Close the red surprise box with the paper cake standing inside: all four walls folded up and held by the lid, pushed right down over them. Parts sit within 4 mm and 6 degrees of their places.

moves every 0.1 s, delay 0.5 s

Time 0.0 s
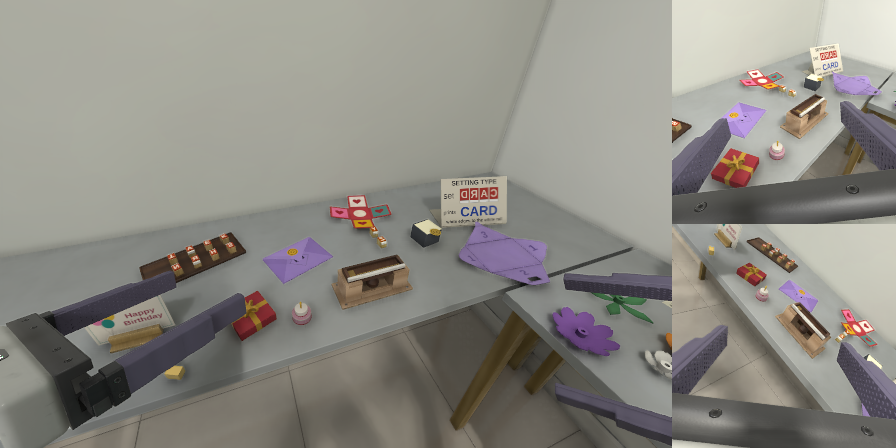C535 R567570298430544556547469583128e599594209 L459564308551528581586478454128e416608214

hold
Le490496496
Le474489491
Le464483488
Le463479487
Le465477488
Le466475489
Le468474490
Le471472491
Le474471492
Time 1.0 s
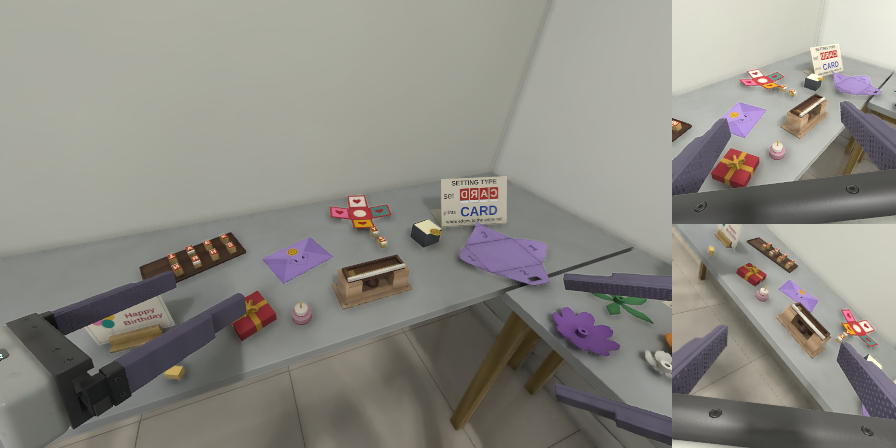C535 R567570298430543556547469583128e599594209 L459564308551528581586478454128e407604210

Le479475494
hold
hold
hold
hold
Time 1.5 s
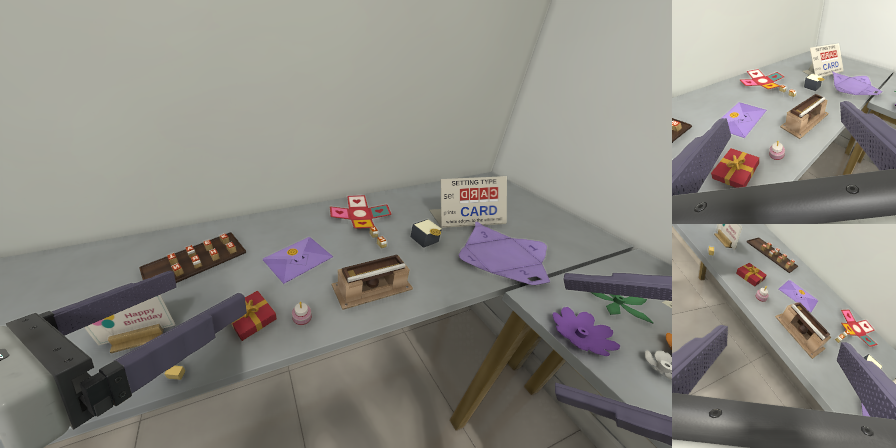C535 R567570298430543556547469583128e599594209 L459564308551528581586478454128e389590205

B500500497
B500500490
B500500482
B500500475
B500500468
B500500461
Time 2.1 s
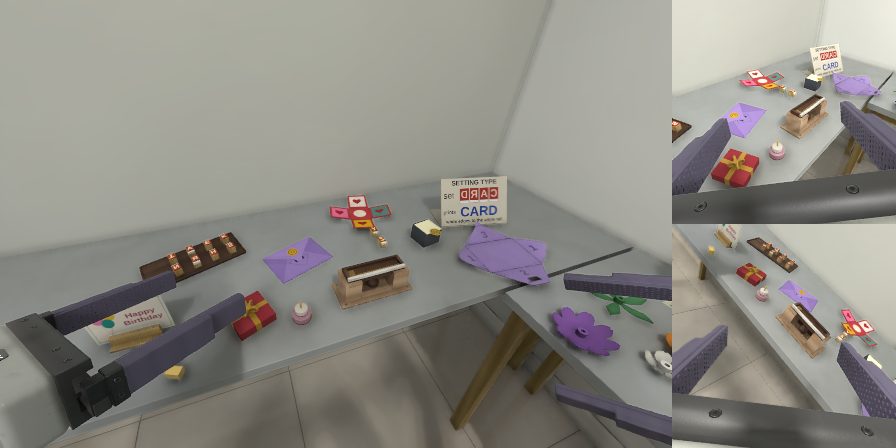C535 R567570298430543556547469583128e599594209 L459563308551528581586478453128e384584203

R501500500 B500500454
L501500500 B500500448
B500500442
R500500499 B500500437
B500500432
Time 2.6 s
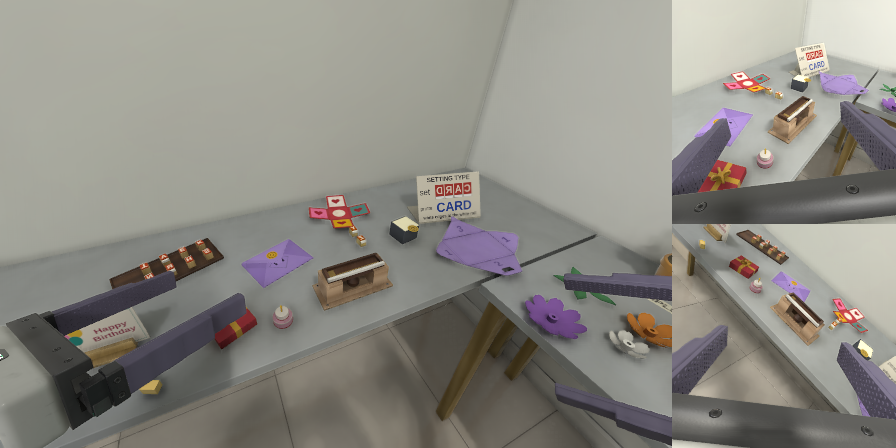C535 R567570298430544556547469583128e599594210 L459564308551528581586478453128e384584202

B500500428
L500500501 B500500425
B500500422
L500500500 B500500420
B500500418
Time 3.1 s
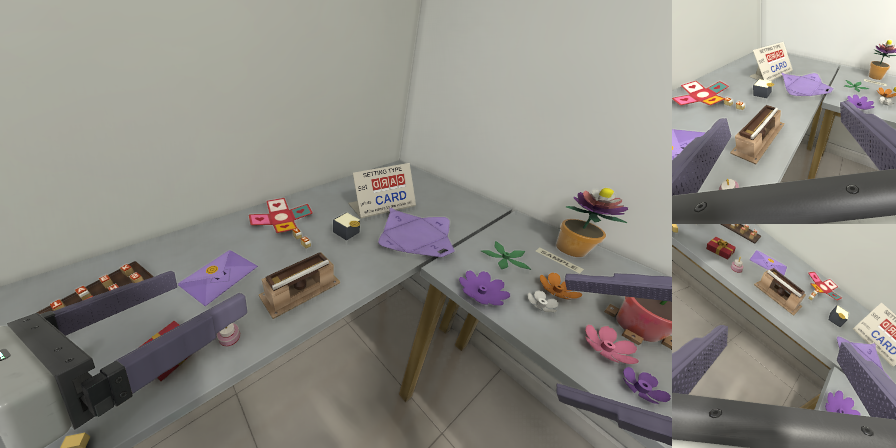C535 R567570298430543556547469583128e599594211 L460564308551528581586478453128e384584200

B500500417
B500500417
B500500418
B500500420
B500500422
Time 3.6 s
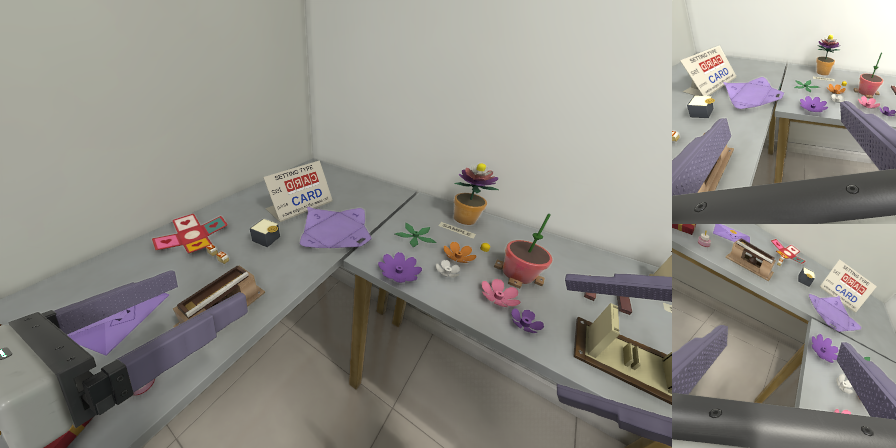C535 R567570298430543556547469583128e599594211 L460564308551528581586478453128e384584200

B500500424
B500500427
B500500431
B500500436
B500500441
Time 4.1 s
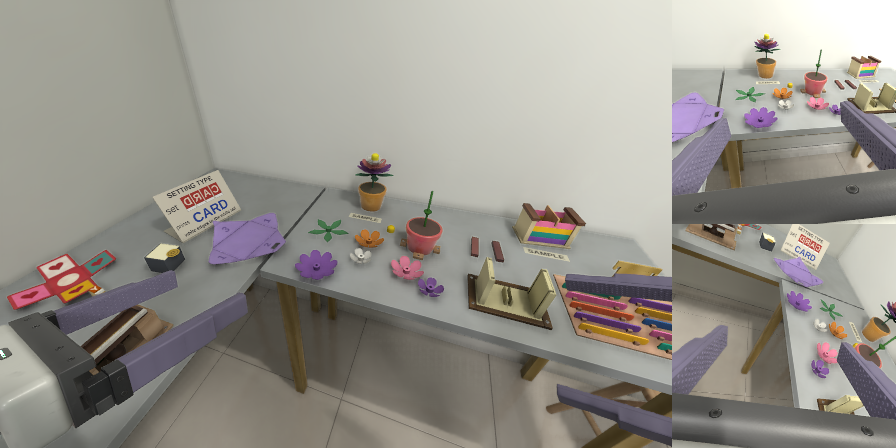C535 R567570298430543556547469583128e599594211 L460564308551528581586478453128e384584200

B500500446
B500500452
B500500459
B500500466
R499500501 B500500473
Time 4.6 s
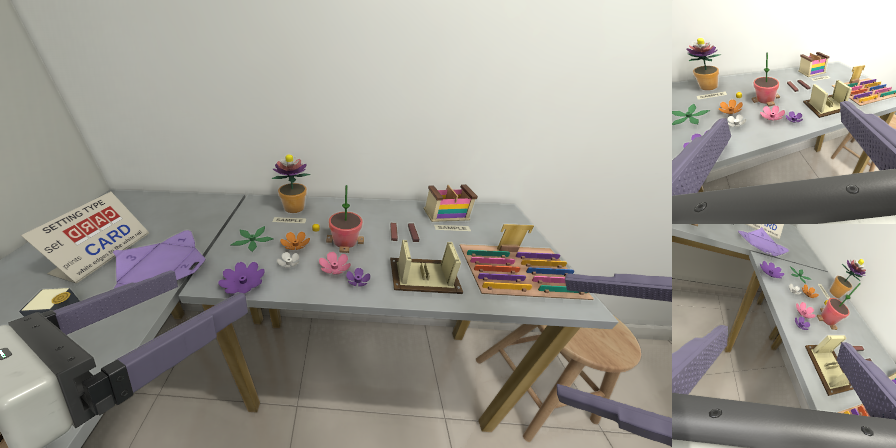C535 R567570298430543556547469583128e599594211 L460564308551528581586478453128e384584201

L499500499 B500500481
B500500488
hold
B502500503
B505500511
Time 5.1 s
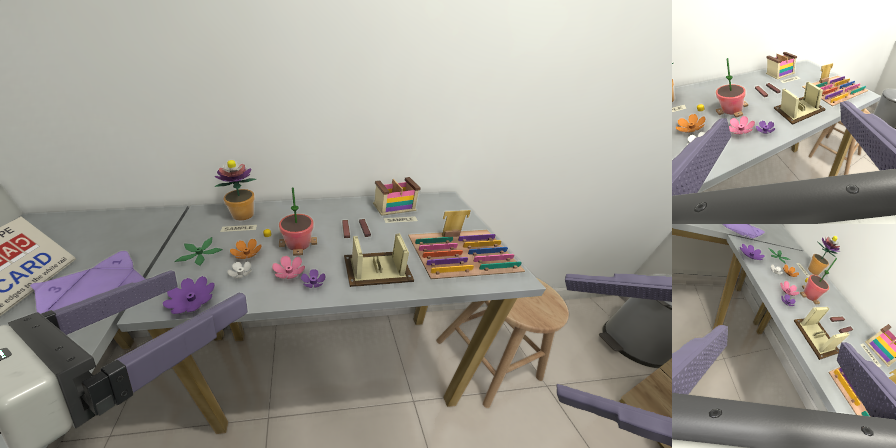C535 R567570298430543556547469583128e599594209 L460564308551528581586478453128e384584203

B508500519
B511500526
R499500501 L499500500 B514501533
B518501540
B521501547
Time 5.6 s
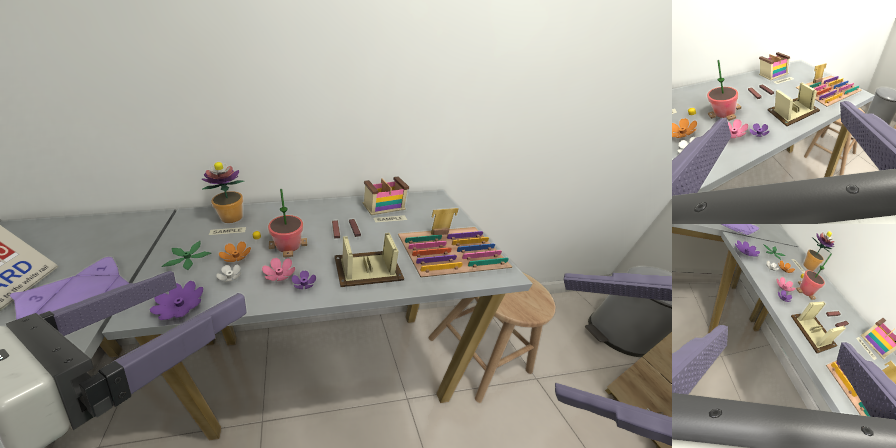C535 R567570298430543556547469583128e599594208 L459563308551528581586478453128e384584204

B523501553
B525501558
L499500500 B527501563
B530502568
B532502573
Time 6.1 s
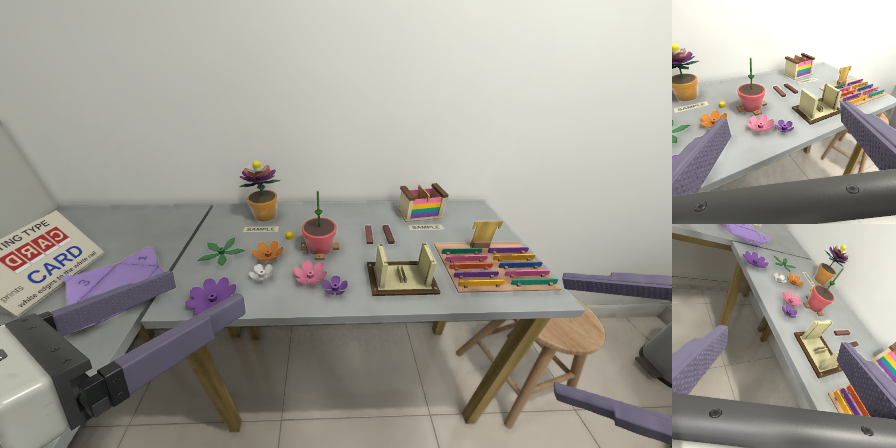C535 R567570298430543556547469583128e600594206 L459563308551528581586478453128e384584204

R499500500 B533502576
B534503579
B535503581
B536503582
B536503583
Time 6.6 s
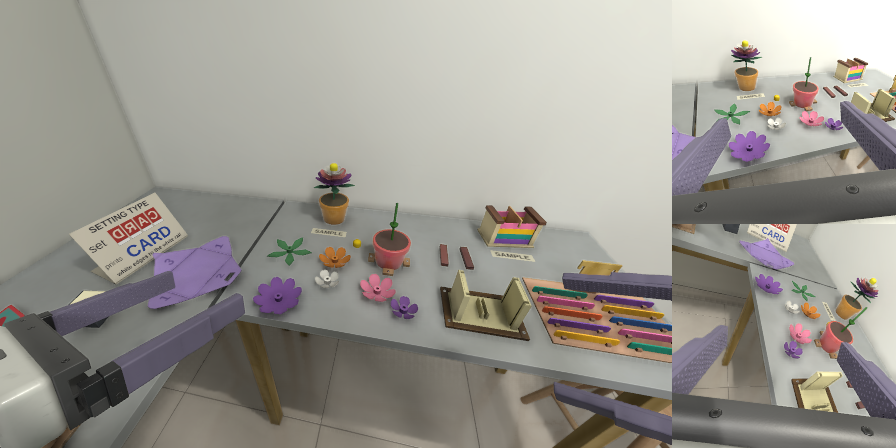C535 R567570298430543556547469583128e600594205 L459563308551528581586478453128e384584205

B536503583
L499500500 B535503582
B534502580
B534502578
B533502575
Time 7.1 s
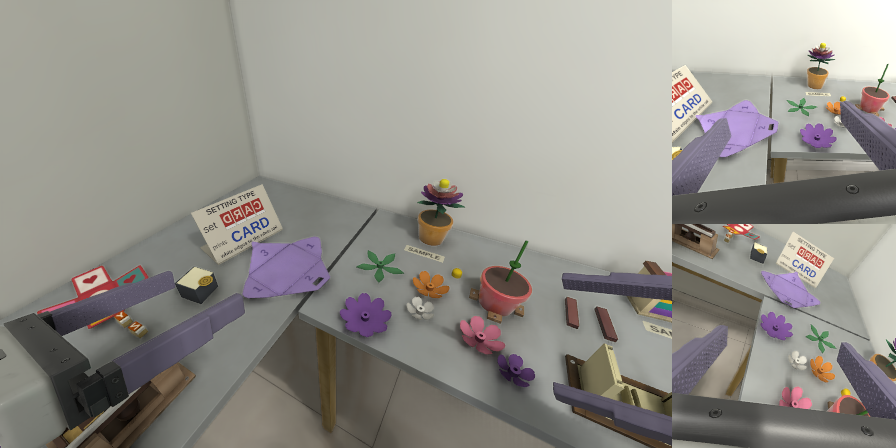C535 R567570298430544556547469583128e600594204 L459563308551528581586478453128e384583205

B531502572
B529502568
B527502563
B525502558
B523501552
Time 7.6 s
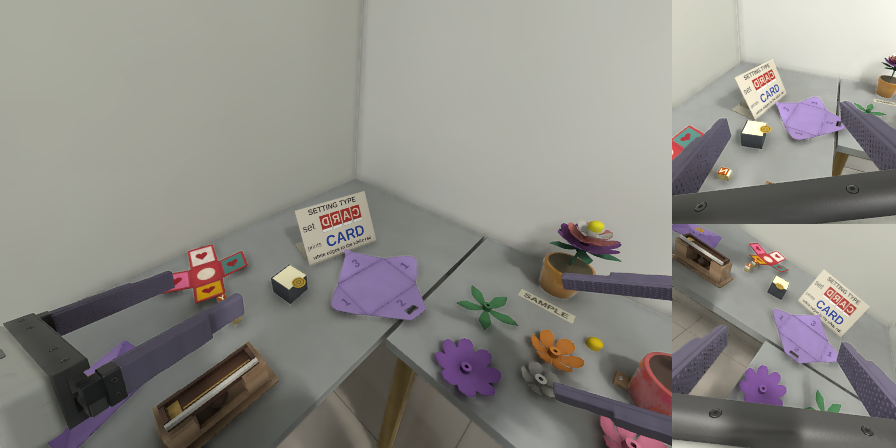C535 R567570298430544556547469583128e600594204 L459563308551528581586478453128e384583205

L501500500 B520500546
B517500539
B514501532
B511501525
R501500499 B507500518
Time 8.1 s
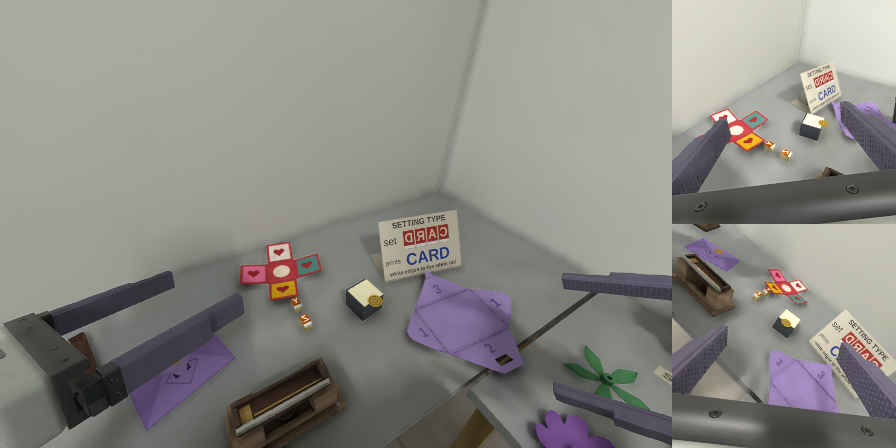C535 R567570298430544556547469583128e600594206 L459564308551528581586478453128e384583204

L501500500 B504500510
hold
hold
hold
hold
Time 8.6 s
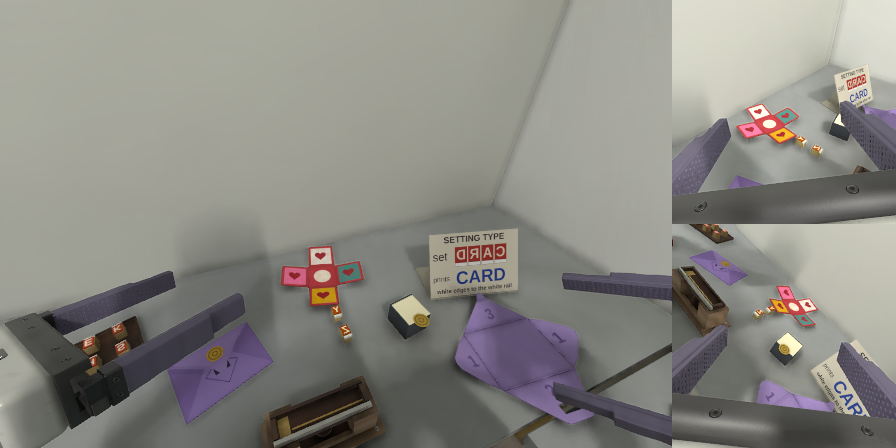C535 R567570298430544556547469583128e600594208 L459564308551528581586478453128e384584204

hold
R498501502499500501500
R496502505498500503500 L500501499500501501500
R492504510495500507500 L500503498500502501500
R488506515493500510497 L499504496499502502497
R485507520491500512500 L499506494499504503500
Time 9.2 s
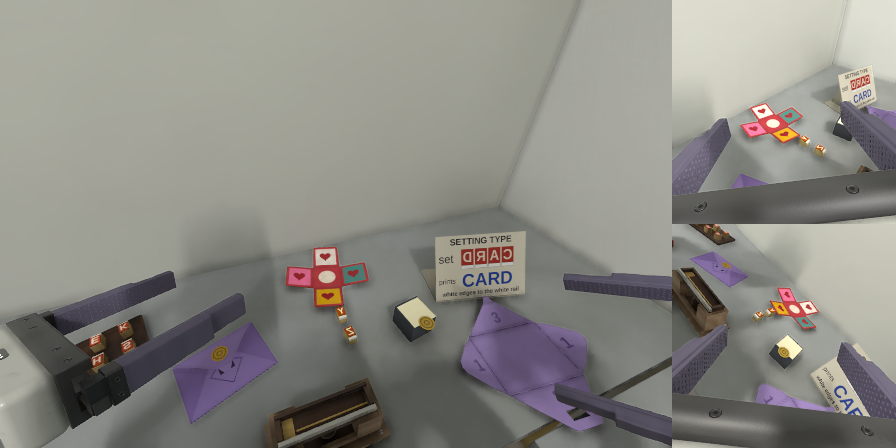C535 R567570298430544556547469583128e599594209 L459564308551528581586478453128e384584203

R484507522490500513495 L499508492499505504495
R481507522489500513500 L498511491498506505500
R478508522488500512500 L498511489498507505500
R473508523487499511500 L498511489498507505497
R470507523487498510496 L498511489498507505495
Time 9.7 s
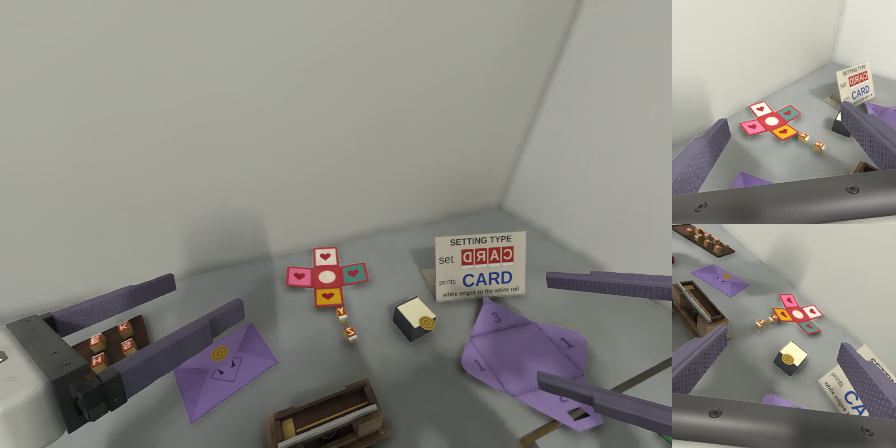C535 R563572302426540553549479585128e601594211 L459565307552530580585480452128e383582202

R467507522486497509500 L499512489498508506500
R464507522485497508497 L498512488498508506500
R460507521485497505500 L498512488497507506500
R456507520485496503500 L498512489497507506495
R452507518484496501500 L498512489498508505500
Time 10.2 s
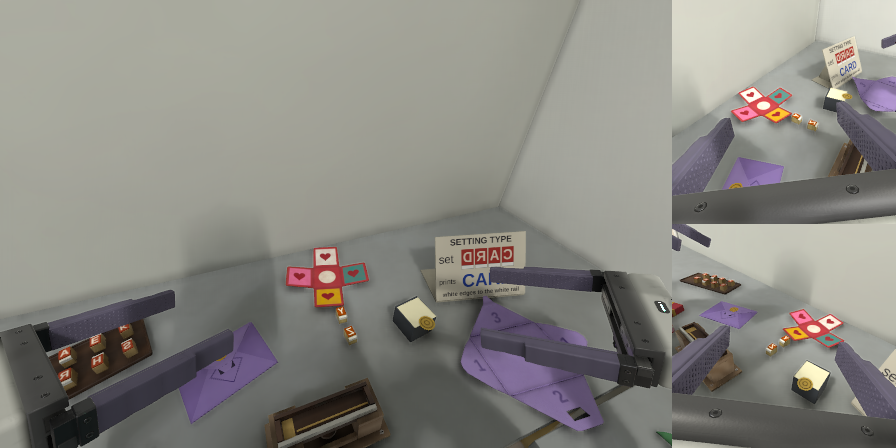C535 R552576314416532544549510587123e606595222 L458570302558537573581485443120e379575197

R451508517483496499495 L498512488498508505500
R451508514484497497500 L498511488498507505500
R452509512486498494500e495482559 L497512489498507506495
R454511511487500491500e484487558 L497512489498507506500
R455512510488501489495e473493555 L497512489498507506500
